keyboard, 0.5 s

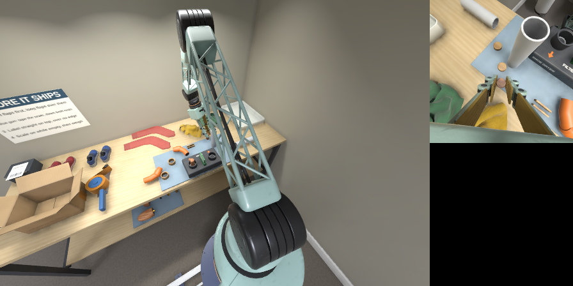R -59 785 851, 32 93 -19, -53 1 -85, 26. Base. Camera 856, 0 73 69, 100 0 0

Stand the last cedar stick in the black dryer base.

> a9 r34 s12 x26
